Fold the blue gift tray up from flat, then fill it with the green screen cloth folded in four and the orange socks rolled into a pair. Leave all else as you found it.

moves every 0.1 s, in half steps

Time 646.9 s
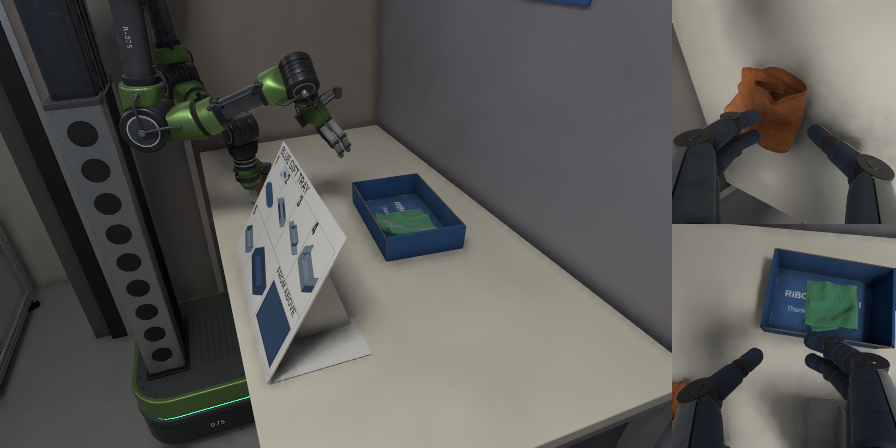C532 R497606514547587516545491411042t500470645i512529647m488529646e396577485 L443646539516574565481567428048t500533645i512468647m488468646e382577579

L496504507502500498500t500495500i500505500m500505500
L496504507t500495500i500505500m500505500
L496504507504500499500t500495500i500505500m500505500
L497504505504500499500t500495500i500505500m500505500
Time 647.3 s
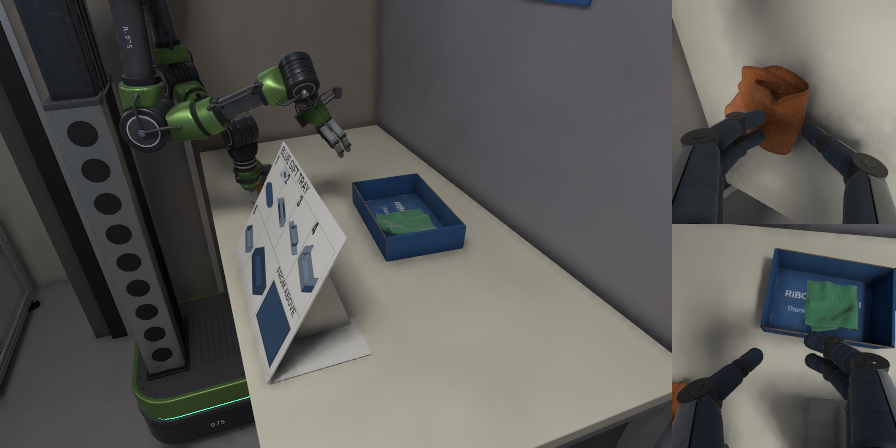C532 R497606514547587516545491411042t500470645i512529647m488529646e396577485 L442647540516573567482569430037t500527645i512474647m488474646e382577579

L497504503t500495500i500505500m500505500
L496504501502500498500t500495500i500505500m500505500
L496504499t500495500i500505500m500505500
L496504499t500495500i500505500m500505500
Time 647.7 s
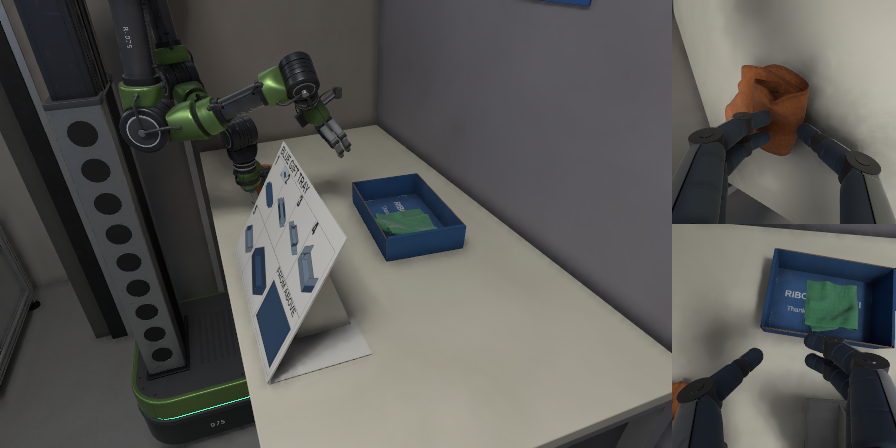C532 R497606514547587516545491411042t500470645i512529647m488529646e396577485 L442648540517572568482570430025t500521645i512479647m488479646e382577579

L497504497t500495500i500505500m500505500
L497506497t500495500i500505500m500505500
Lt500495500i500505500m500505500
L497504497502500498500t500495500i500505500m500505500
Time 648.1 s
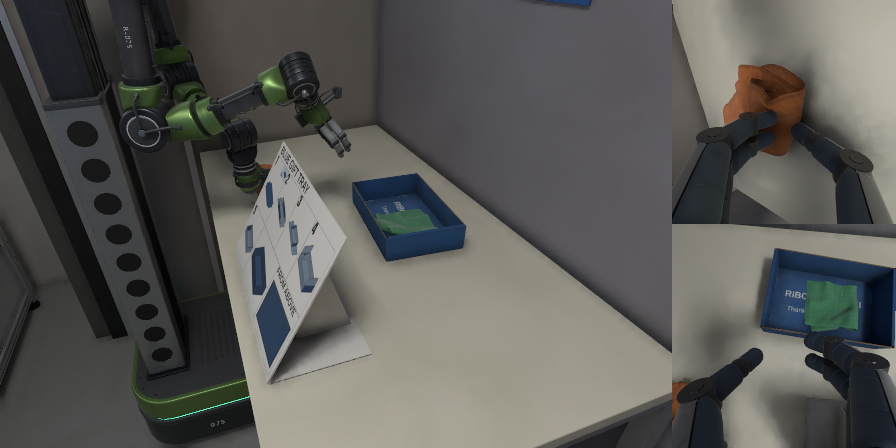C532 R497606514547587516545491411042t500470645i512529647m488529646e396577485 L442649540517572568482570431014t500515645i512485647m488485647e382576579

L497504497t500495500i500505500m500505500
L497506497t500495500i500505500m500505500
Lt500495500i500505500m500505500
L498504500t500495500i500505500m500505500
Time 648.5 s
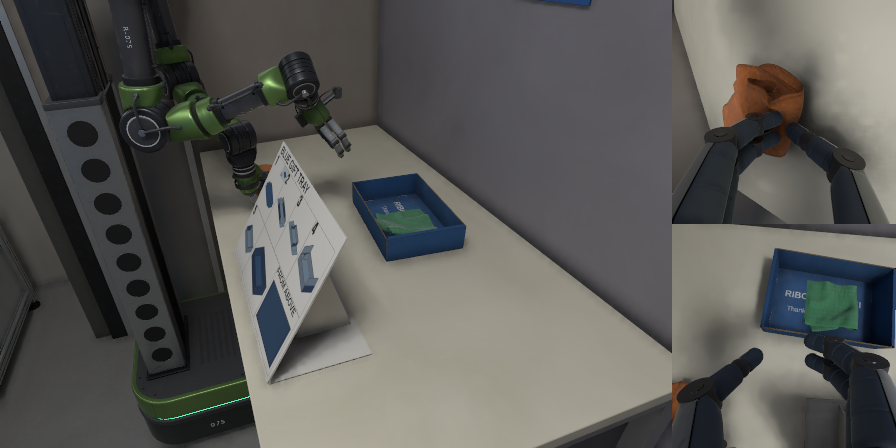C532 R497606514547587516545491411042t500470645i512529647m488529646e396577485 L442650539517571569483571431002t500509645i512490647m488490647e382576578

L498502500t500495500i500506500m500505500
Lt500495500i500506500m500505500
L498500500t500495500i500506500m500506500
Lt500495500i500506500m500506500
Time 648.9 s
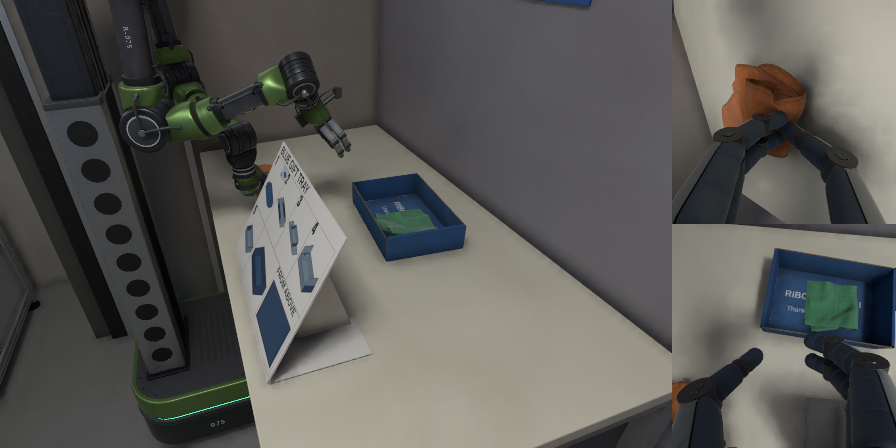C532 R497606514547587516545491411042t500470645i512529647m488529646e396577485 L442650539517571568483571431000t500505646i512495648m488494648e383576578

Lt500498499i500503499m500502499
L498500500502500500500t500492497i500508497m500507497
Lt500487494i500512495m500511495
Lt500484492i500513494m500513494
hold
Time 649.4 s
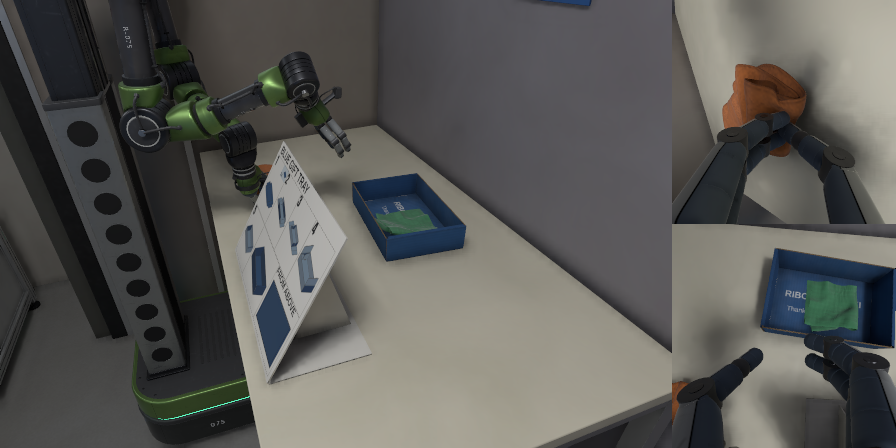C532 R497606514547587516545491411042t500470645i512529647m488529646e396577485 L442650539517570569482571432000t500503646i512497648m488497647e383576577

hold
Lt500487493
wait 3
L498496502498500500500t500489494i500510494m500510495
L498492502t500502498i500498498m500498498
L498486502496500501500t500515500i500484500m500483500
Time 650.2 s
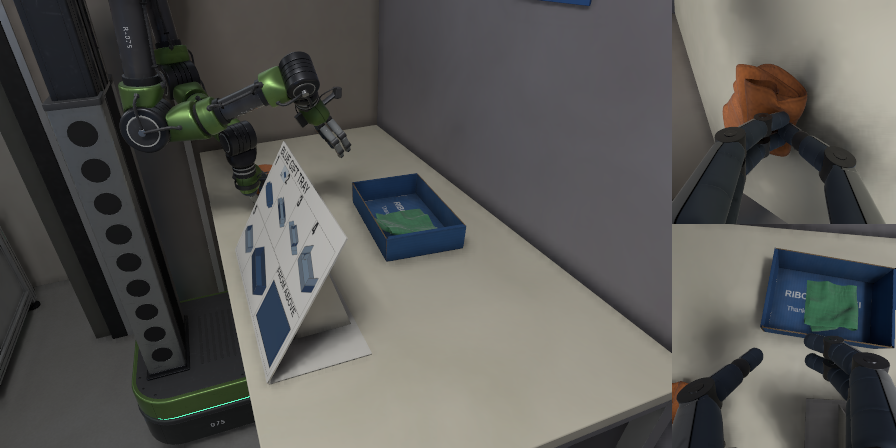C532 R497606514547587516545491411042t500470645i512529647m488529646e396577485 L442649539517571569482571431000t500504645i512496646m488495646e383576577

L498482502494500501500t500526500i500471500m500477500
L498476502492500500500t500524501i500475500m500479501
L498476502491500502500t500520500i500482499m500482500
L498478502487500503500t500511500
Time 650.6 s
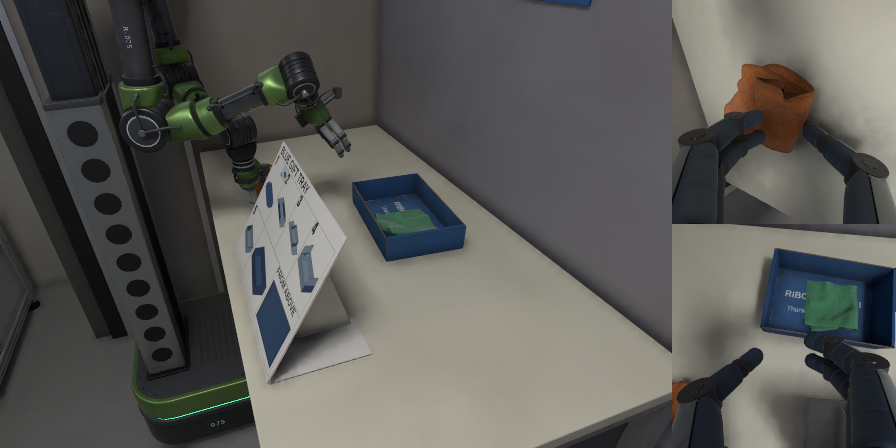C532 R497606514547587516545491411042t500470645i512529647m488529646e396577485 L442646539516574566482568429043t500531645i512470646m488472647e381577579

L499484504483500504500i500496500
L499488506480500506500
L500490508478500506500
L500490508476500505500
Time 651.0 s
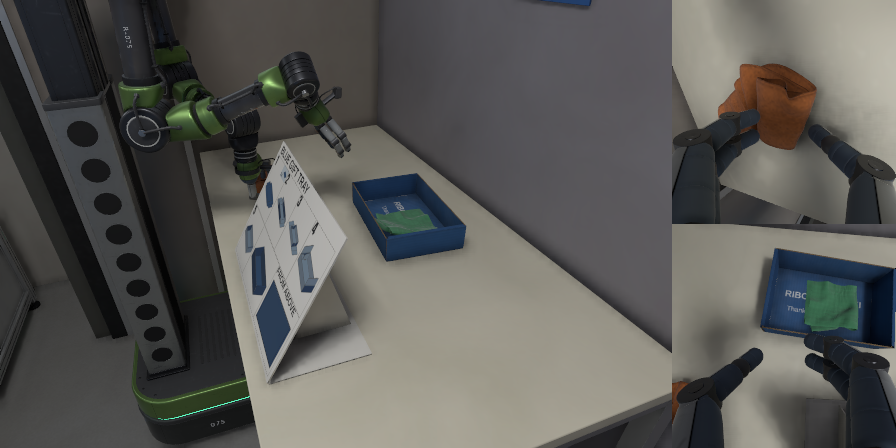C532 R497606514547587516545491411042t500470645i512529647m488529646e396577485 L442644539514581557480559422050t500534645i512467646m488467646e379577583

L500490508476500505500
L498492508476500505500
L500494508476500505500
L500498508476500505500
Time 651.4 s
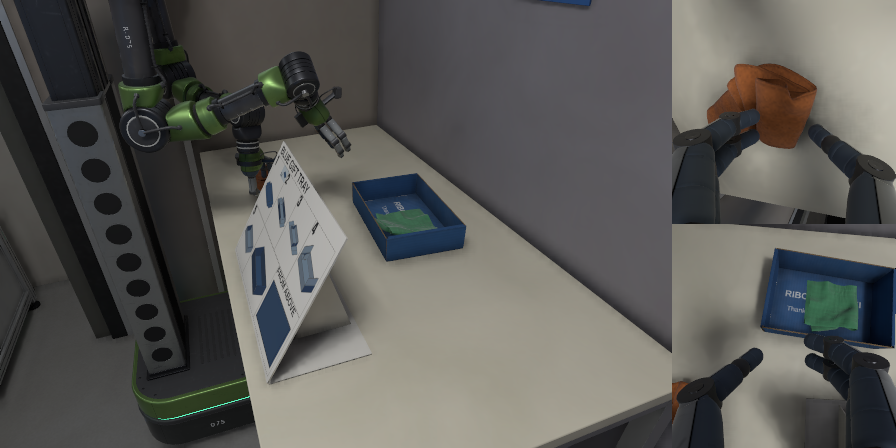C532 R497606514547587516545491411042t500470645i512529647m488529646e396577485 L442643540511588546478548415050t500534645i512467646m488467646e376578587

L500500508476500505500
L500500508476500505500
L500500510474500505500
L500500510474500507500
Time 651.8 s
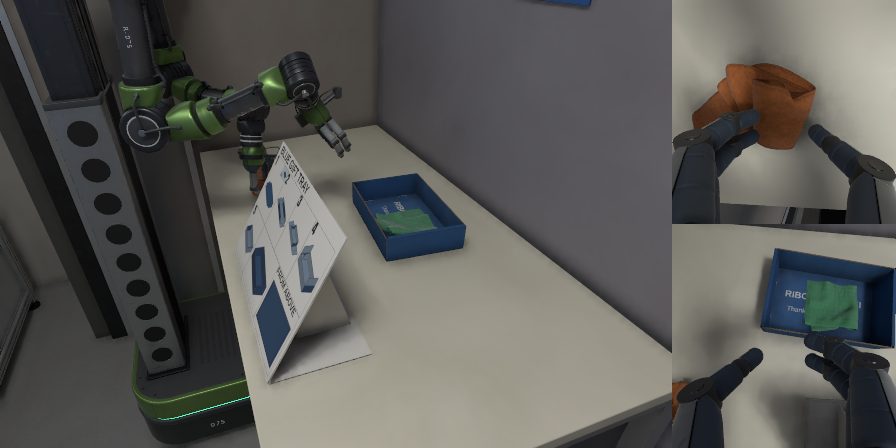C532 R497606514547587516545491411042t500470645i512529647m488529646e396577485 L443644541508593535477536409050t500534645i512467646m488467646e374578589

L500502508474498507500
L498504508476500507500
L499506506478500506500
L499504504481500504500
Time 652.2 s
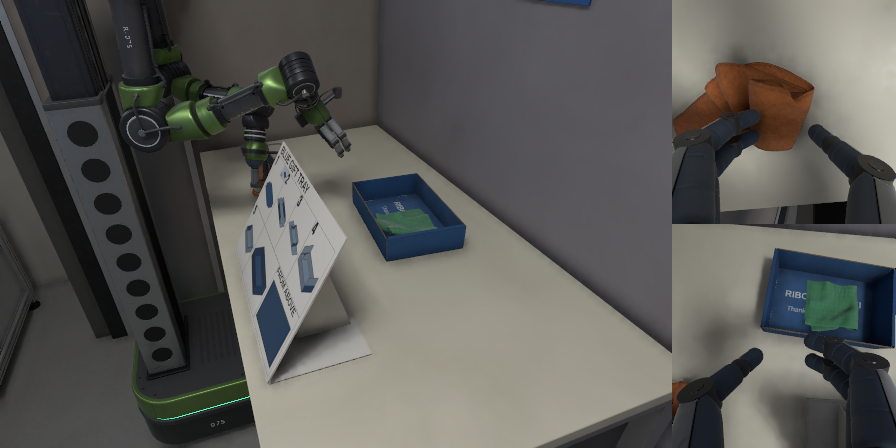C532 R497606514547587516545491411042t500470645i512529647m488529646e396577485 L443644542505597523476524406050t500534645i512467646m488467646e371578591

L500504502485500503500
L500506502489500502500
L498508502492500500500
L498514502494500501500
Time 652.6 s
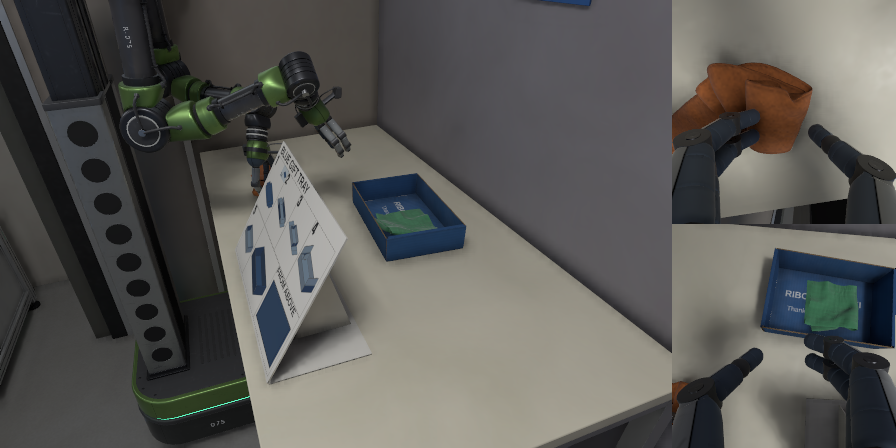C532 R497606514547587516545491411042t500470645i512529647m488529646e396577485 L443646542504599516476516404050t500534645i512467646m488467646e370578592

L498518502494500501500
L498520502
L498518500496500501500
L498516500
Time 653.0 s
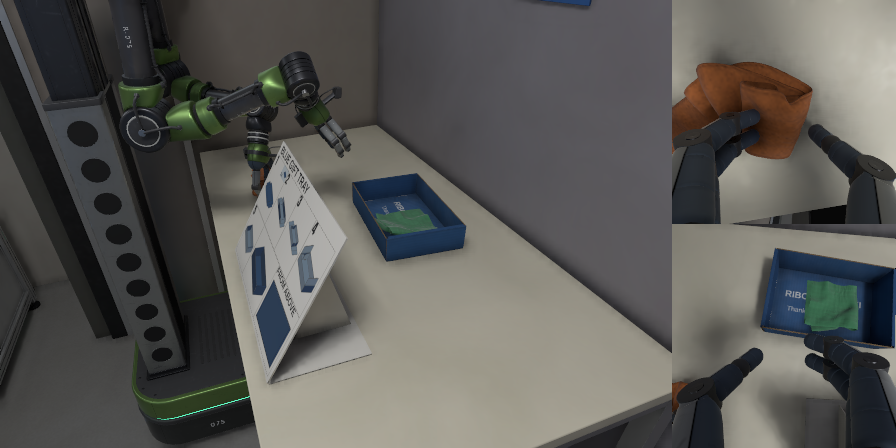C532 R497606514547587516545491411042t500470645i512529647m488529646e396577485 L443649542503599513476514404050t500534645i512467646m488467646e370578592

L498514500496500501500
hold
L498508500
hold
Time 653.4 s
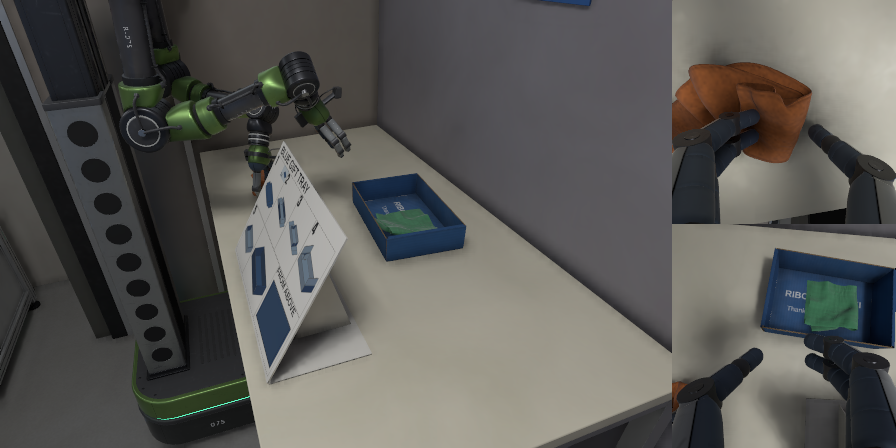C532 R497606514547587516545491411042t500470645i512529647m488529646e396577485 L443650542503599512476513404051t500534645i512467646m488466646e370578591

hold
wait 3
L498502502502500500500t500496500i500504500m500504500
L497502503502500498500t500495500i500505500m500505500
L499502506504500499500
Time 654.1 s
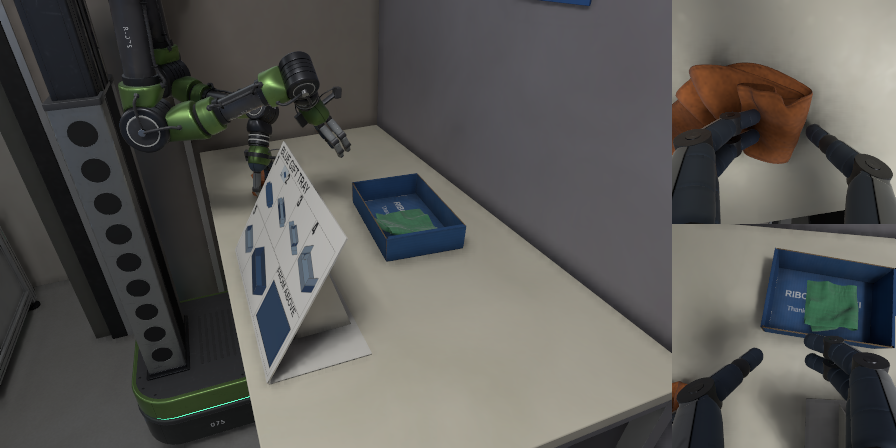C532 R497606514547587516545491411042t500470645i512529647m488529646e396577485 L443650542503599513476514404046t500531645i512468646m488468646e370578591

L499502506t500495500i500505500m500505500
L498502508504500499500t500495500i500505500m500505500
L498502508i500505500
L498502508504500499500t500495500i500505500m500505500
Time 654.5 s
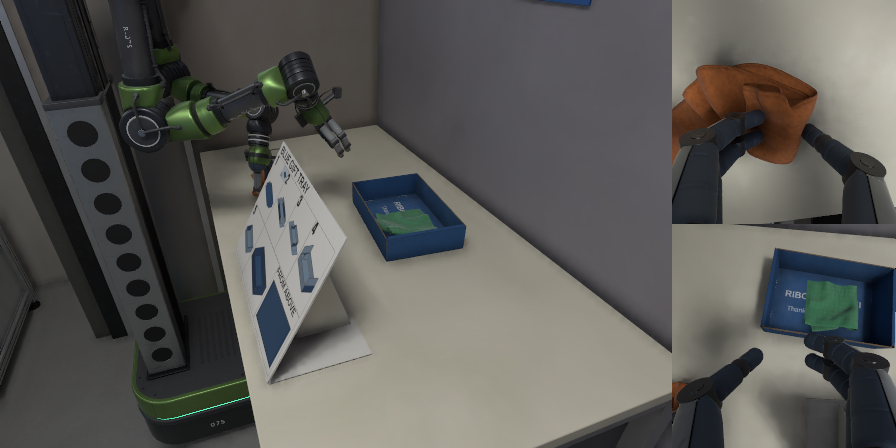C532 R497606514547587516545491411042t500470645i512529647m488529646e396577485 L443650543504599516476516404037t500526645i512473646m488472646e370578591

L498502508504500499500t500496500i500505500
L500502508504500499500t500496500m500504500
L500502508506500499500t500496500i500504500m500504500
L500502508506500499500t500496500i500504500m500504500
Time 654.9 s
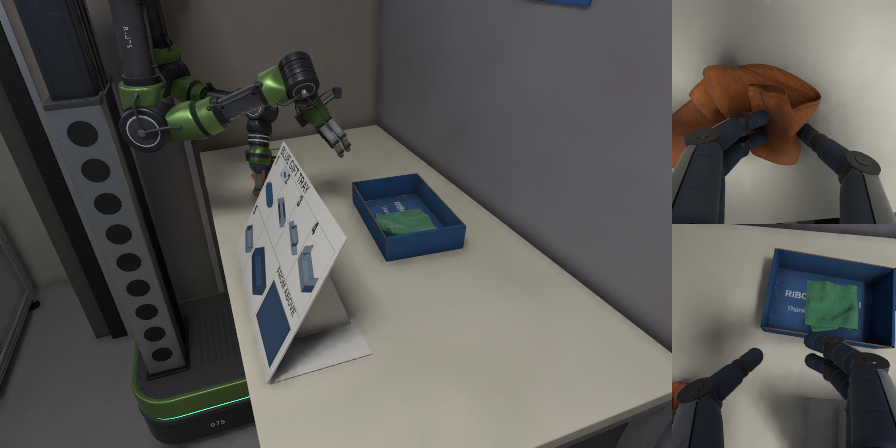C532 R497606514547587516545491411042t500470645i512529647m488529646e396577485 L443650545504598519476519405028t500521645i512477646m488476646e370578591

L498502508509500498500t500495500i500504500m500504500
L498502510509500498500t500495500i500504500m500504500
L498500508511500496500t500495500i500504500
L500502508513500497500t500495500i500504500m500504500
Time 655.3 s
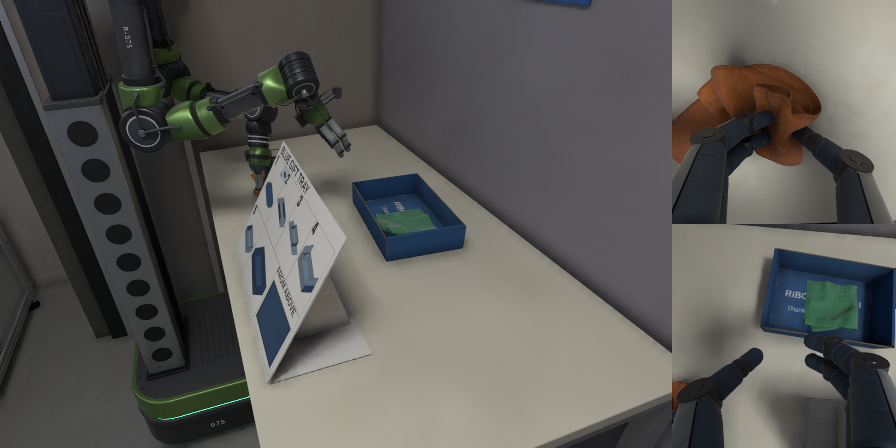C532 R497606514547587516545491411042t500470645i512529647m488529646e396577485 L444650546505597523476523406019t500516645i512481646m488480646e370578591

L500502508515500497500t500495500i500504501m500503501
L498502508513500497500t500495500m500503501
L499502506511500498500t500495500i500505500m500504500
Lt500494500i500506500m500505500
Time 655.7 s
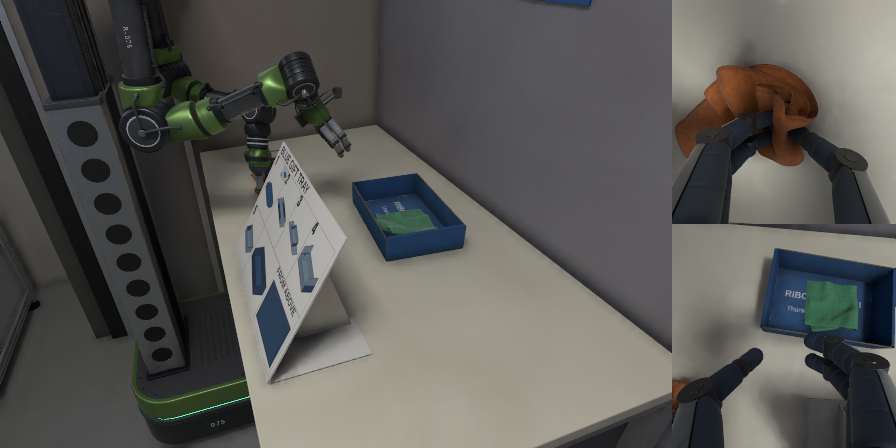C532 R497606514547587516545491411042t500470645i512529647m488529646e396577485 L444650547507595530477531408013t500512646i512483647m488483647e371578591

L498502502504500499500t500494500i500507500m500506500
L498502502t500499499i500507499
Li500504498m500507499
Li500503498m500508499
L498502502
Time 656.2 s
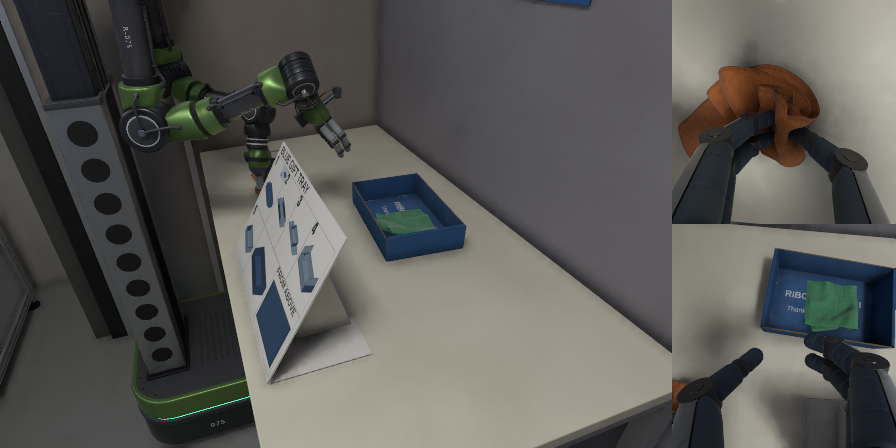C532 R497606514547587516545491411042t500470645i512529647m488529646e396577485 L444650547507595531477532408012t500513646i512484647m488486648e372578591

Lt500496498i500505498m500504498
Lt500491496i500508497m500507496
Lt500486494i500512496m500511495
Lt500486494i500512496m500512496
Lm500511496
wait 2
L498498502496500501500
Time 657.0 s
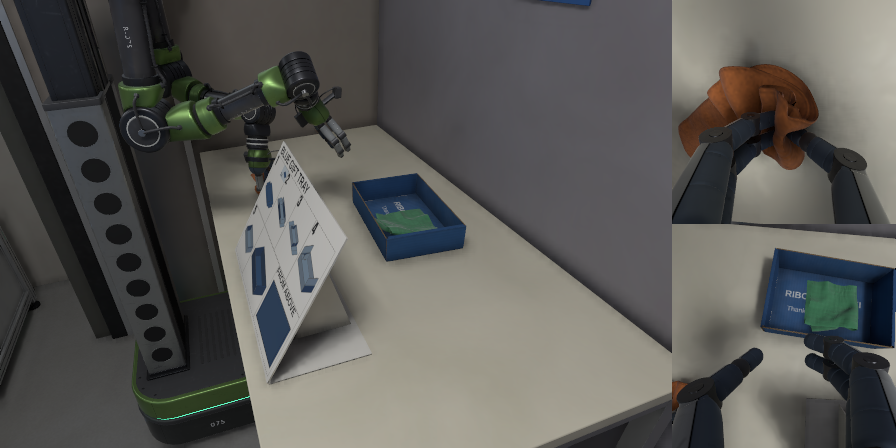C532 R497606514547587516545491411042t500470645i512529647m488529646e396577485 L444650547507595531477532408006t500510645i512486647m488488647e371578591

L498494502491498502500
L499486504483496504500
L499478504474494505500
L501472506466494505500
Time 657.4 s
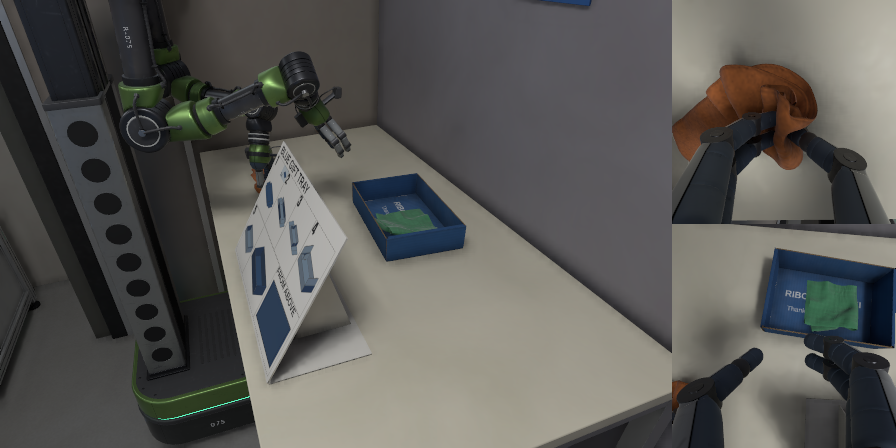C532 R497606514547587516545491411042t500470645i512529647m488529646e396577485 L444648547505597523478523405006t500510645i512487646m488488646e370578592

L499472506462492506500
L499474506460490506500
L499478506460488506500
L498482508460488506500
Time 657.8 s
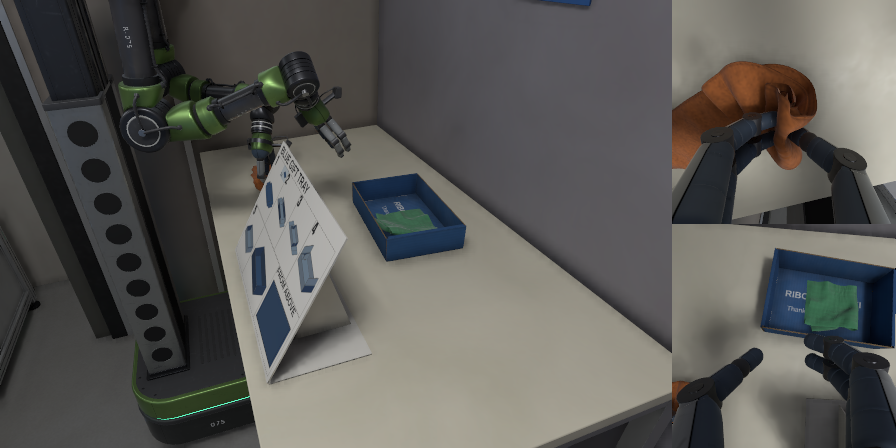C532 R497606514547587516545491411042t500470645i512529647m488529646e396577485 L444644548501600502483502402005t500510645i512488646m488488646e366578593

L499484506460488506500
L498484508460488506500
L496486507460488506500
L498486508460488504500
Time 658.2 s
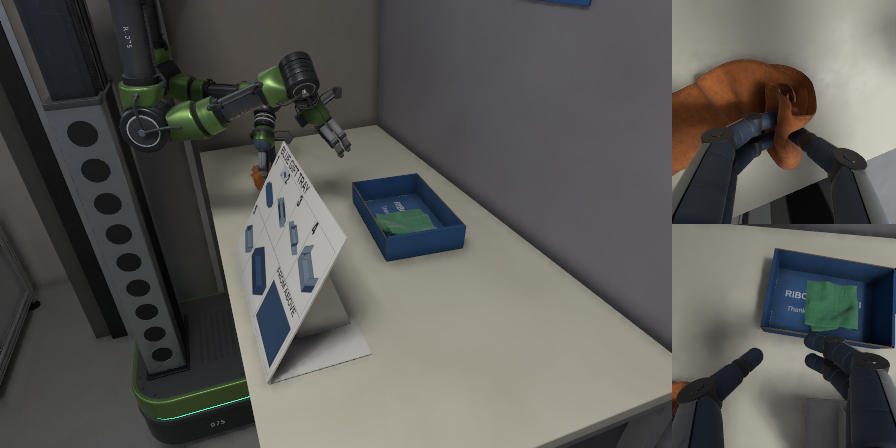C532 R497606514547587516545491411042t500470645i512529647m488529646e396577485 L444642548498598480489480403005t500510645i512488646m488488646e363577592

L498488508460488504500
L498490508459488501500
L498494510459488501500
L498496510459486499500
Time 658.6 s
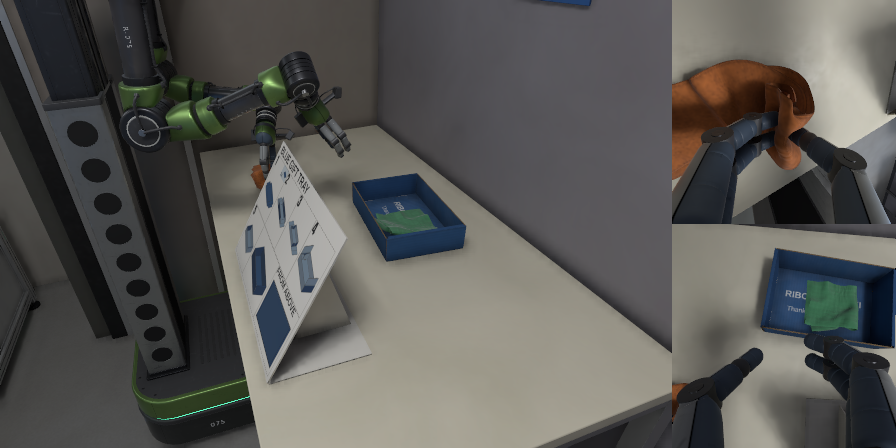C532 R497606514547587516545491411042t500470645i512529647m488529646e396577485 L444640549498592462495462408005t500510645i512488646m488488646e361577591

L496498509462486498500
L496498509462486498500
L496500511460486497500
L497500512460486497500
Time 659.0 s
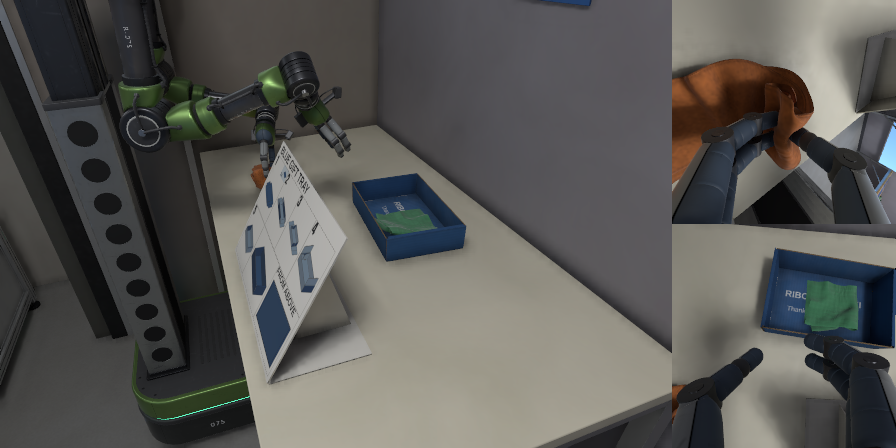C532 R497606514547587516545491411042t500470645i512529647m488529646e396577485 L444640550503580441502441420005t500510645i512488646m488489646e360577589

L497500512460486497500
L498500510462486498500
L498500510464486498500
L496500507469488500500
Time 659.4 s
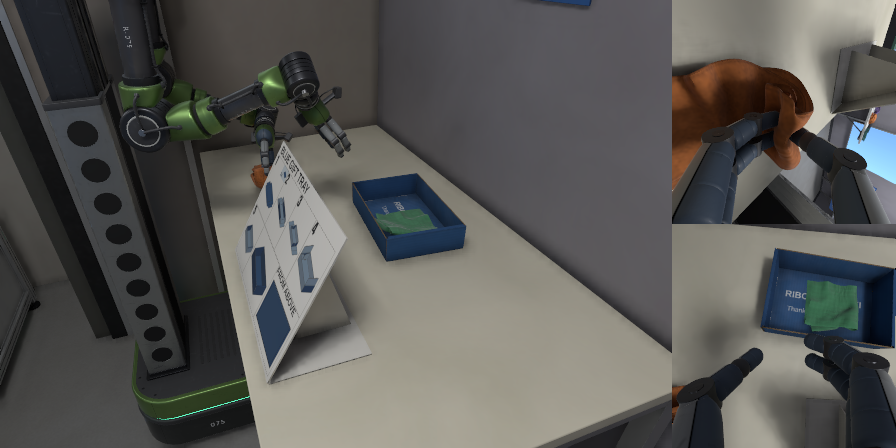C532 R497606514547587516545491411042t500470645i512529647m488529646e396577485 L444640552509566426507425434004t500510645i512489646m488489646e362577588

L497500505478492499500
hold
hold
hold
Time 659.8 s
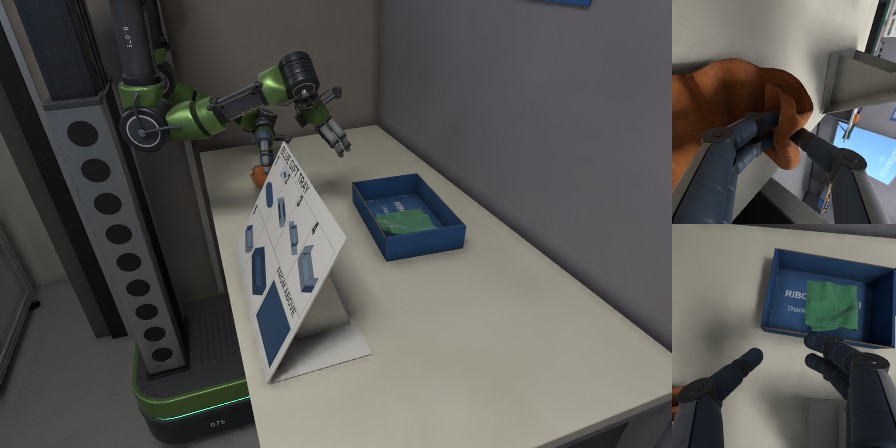C532 R497606514547587516545491411042t500470645i512529647m488529646e396577485 L444640552511561421508421440004t500510645i512489646m488489646e363577588

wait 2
L498500498498500500500
L498502498
L499508496496498499500
L499514494494498499500
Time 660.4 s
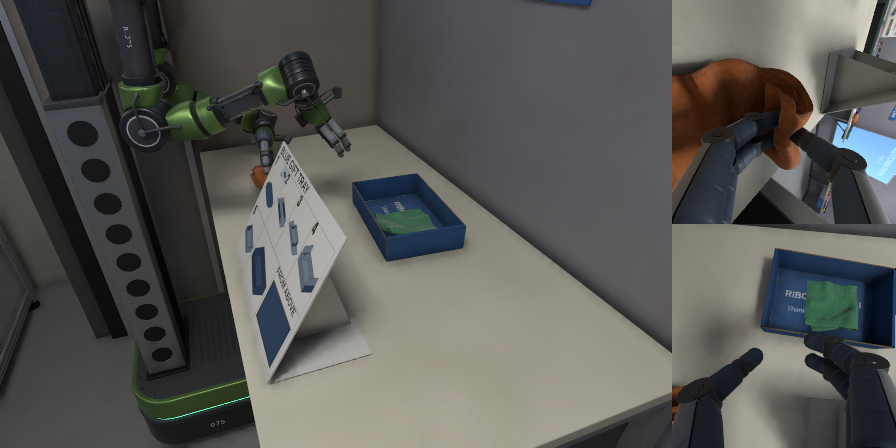C532 R497606514547587516545491411042t500470645i512529647m488529646e396577485 L444640552511560421508420441004t500510645i512489646m488489646e364577588

L499518494494496499500
L499520494494498499500
L497520495496496499500
L498518500
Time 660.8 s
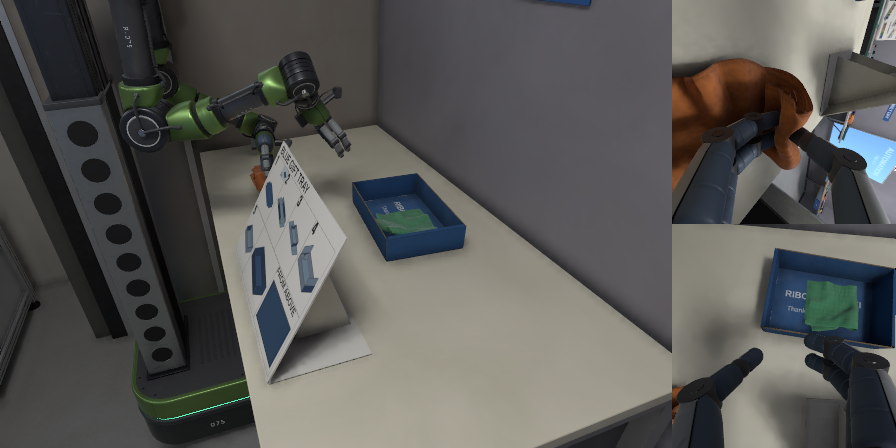C532 R497606514547587516545491411042t500470645i512529647m488529646e396577485 L444643551512557419509418443004t500510645i512489646m488489646e366577589

L497518503500496500500
L496516509504496501500
L495514513506498501500
L495510513510498502500
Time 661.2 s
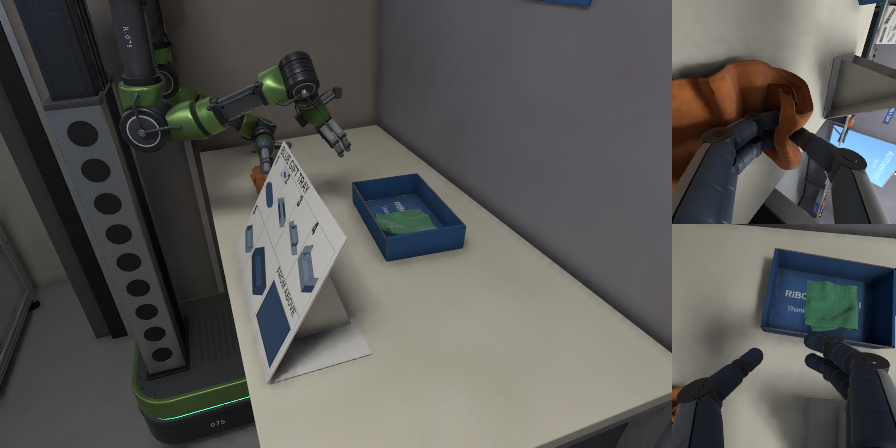C532 R497606514547587516545491411042t500470645i512529647m488529646e396577485 L444646552514558420510418443004t500510645i512489646m488489646e366578589

L496508511
L496504509508500502500
L499502506
hold
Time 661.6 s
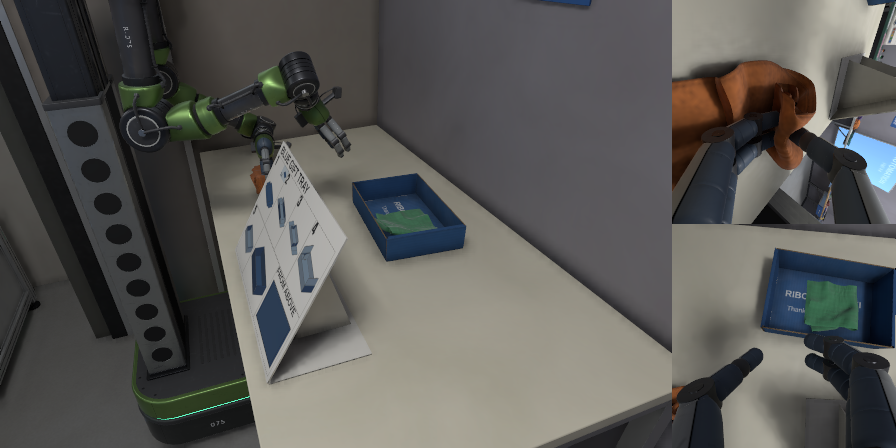C532 R497606514547587516545491411042t500470645i512529647m488529646e396577485 L443647554514562422511421439004t500510645i512489646m488489646e365577588

hold
hold
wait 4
L497500505t500490496i500507497m500508497
L493498513t500499498i500500499m500500499
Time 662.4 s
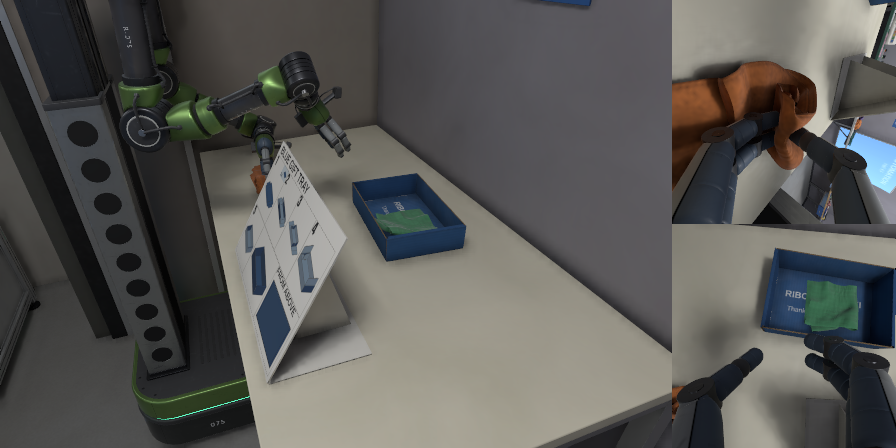C532 R497606514547587516545491411042t500470645i512529647m488529646e396577485 L443647554513562423511422439005t500510645i512489646m488489646e366577588

L494498517506500501500t500512500i500489500m500489500
L494496517512500503500t500518501i500485501m500485501
L495496515524500503500t500518502i500485501m500485501
L495496513534500505500t500510501m500491501
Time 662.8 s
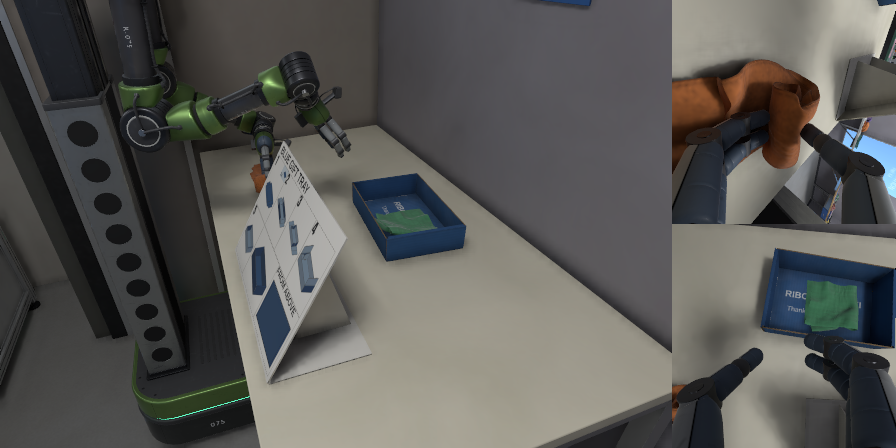C532 R497606514547587516545491411042t500470645i512529647m488529646e396577485 L443647557513568427512426434035t500527646i512476647m488475647e364577588

L495498513543500507500t500503500i500493500m500495500
L495498513547500508500i500495500
L495498513549500509500i500496500m500498500
L495496513549500509500
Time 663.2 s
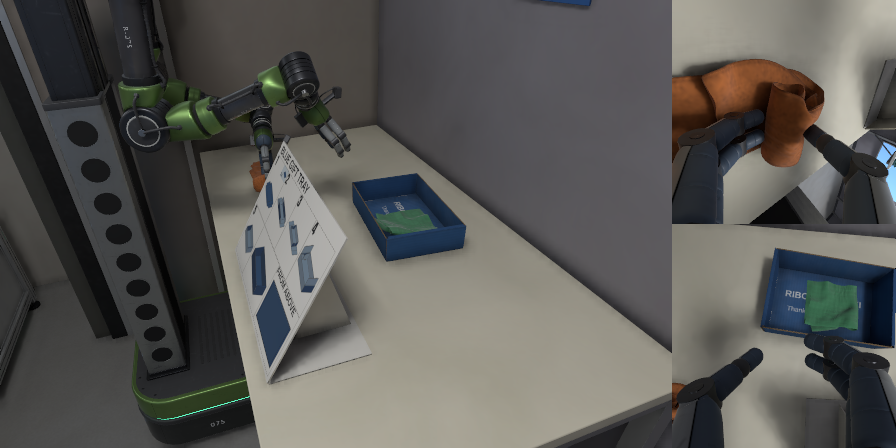C532 R497606514547587516545491411042t500470645i512529647m488529646e396577485 L442647559509584446515446417040t500528646i512471646m488472647e357577587

L497496512551500509500m500501500
L497496512551500509500i500501500m500501500
L498498510551500509500i500502500
L498498508549500509500i500503500
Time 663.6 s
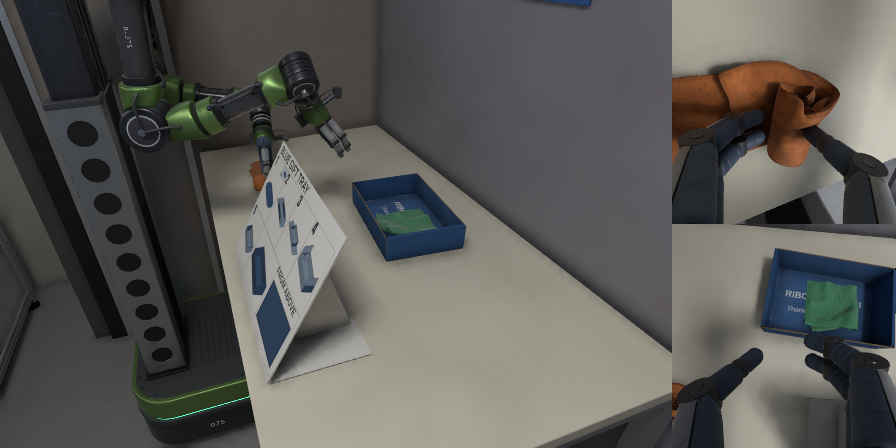C532 R497606514547587516545491411042t500470645i512529647m488529646e396577485 L442647562504596471517471406040t500528645i512471646m488473647e354576589

L499498506547500508500
L497496505545500508500
L497496503543500507500
L498496502542500505500
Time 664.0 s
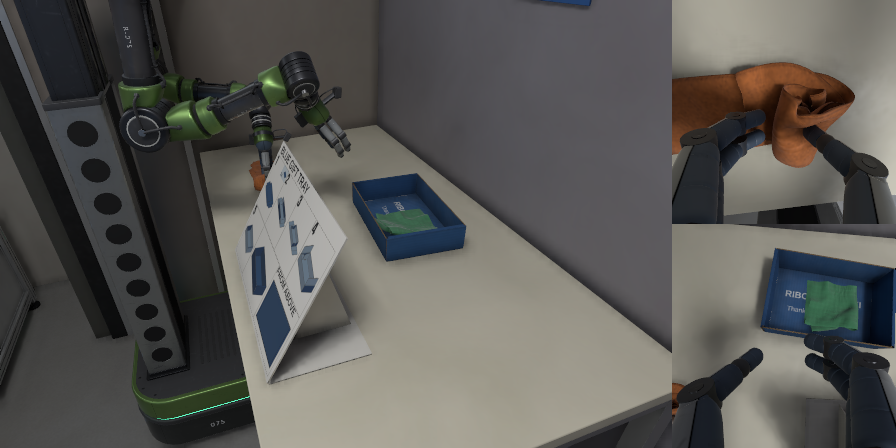C532 R497606514547587516545491411042t500470645i512529647m488529646e396577485 L441647563500600496517496402039t500528645i512473646m488473647e354576592

L500498498536500506500
L501498496530500504500
L501500496522500503500
L498500498514500501500
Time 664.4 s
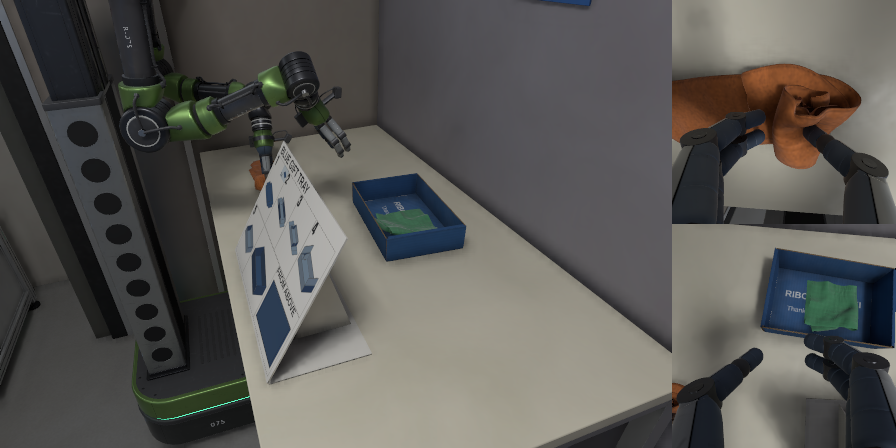C532 R497606514547587516545491411042t500470645i512529647m488529646e396577485 L442647563498599512517512402039t500528645i512473646m488473647e357576594

L498500500508500502500t500499500
L498500500
L498500500502500500500
hold
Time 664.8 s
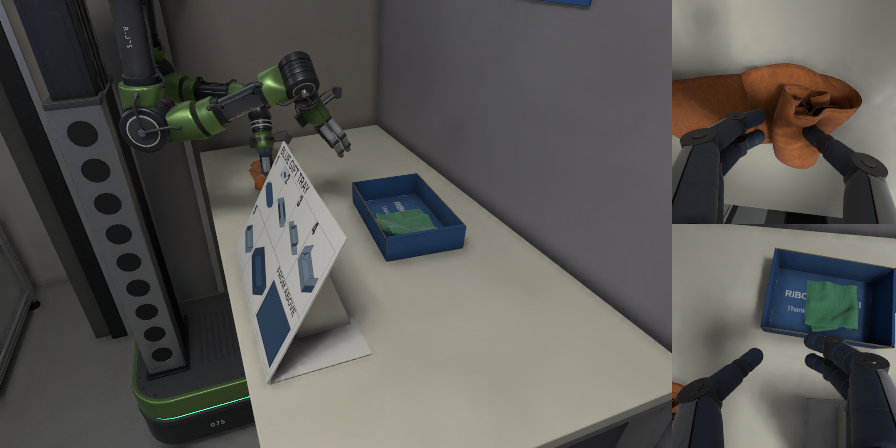C532 R497606514547587516545491411042t500470645i512529647m488529646e396577485 L442647563497599514517514402038t500528645i512473646m488473647e358577594

hold
hold
L498498500t500509500i500492500m500492500
L498494500498500500500t500520500i500483500m500483500
L500488500496498499500t500525499i500482500m500482500
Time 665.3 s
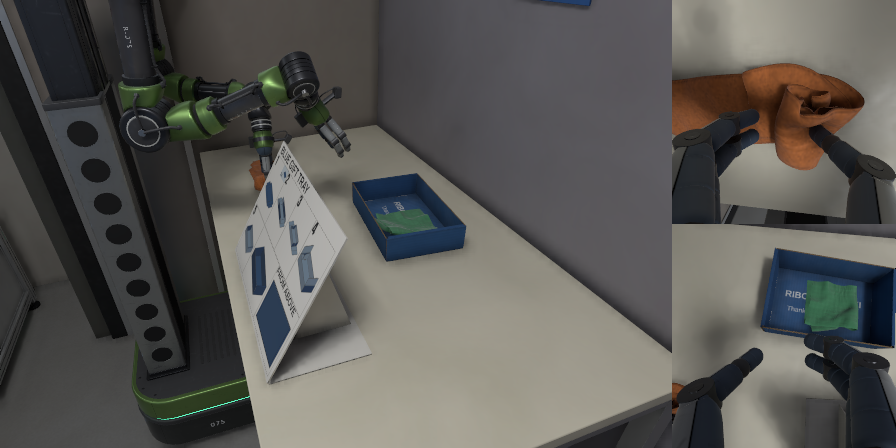C532 R497606514547587516545491411042t500470645i512529647m488529646e396577485 L442647563497599514517514402060t500539646i512463647m488463647e358576594

L500482500494498499500t500522498
L500476498492498498500t500515498
L498476498492498498500t500501500
L498478491492496498500t500493501
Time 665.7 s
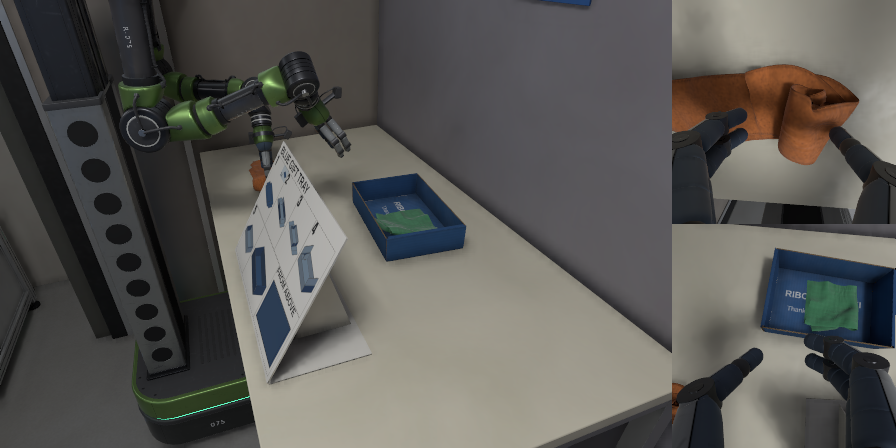C532 R497606514547587516545491411042t500470645i512529647m488529646e396577485 L442643563498600510518510402084t500555644i512454647m488454647e356576594

L499482487494496499500t500491501
L500486482494494499500t500494501
L502486480494494499500
L503490478494494499500
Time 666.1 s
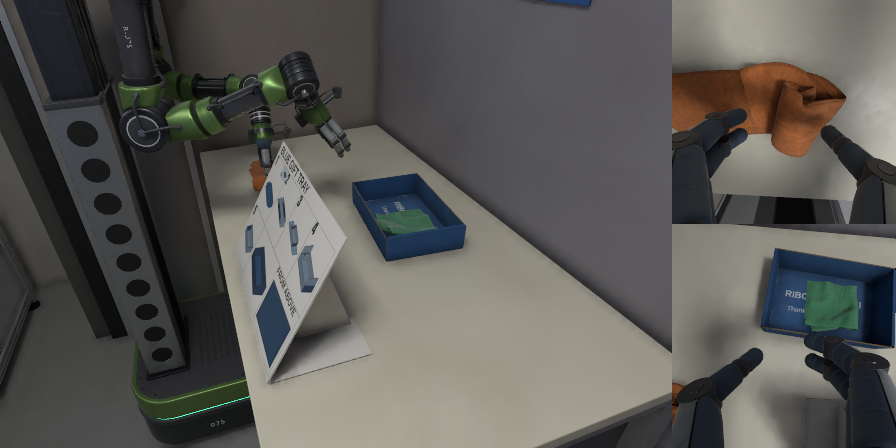C532 R497606514547587516545491411042t500470645i512529647m488529646e396577485 L442641560498600507521507403076t500547645i512454646m488454647e356576594

L505494478
L503498476496496499500
L503500478
L502500482
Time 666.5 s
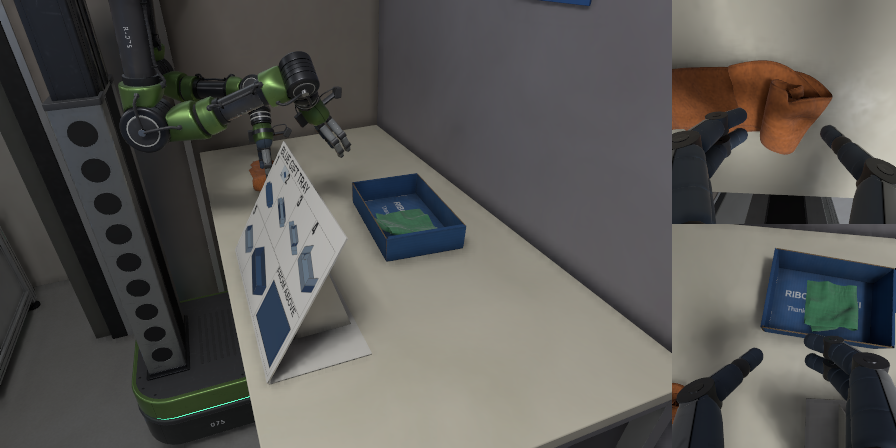C532 R497606514547587516545491411042t500470645i512529647m488529646e396577485 L443641557498600505523505403076t500547646i512454646m488454647e357576595

L503500486498498500500
hold
hold
L498500498
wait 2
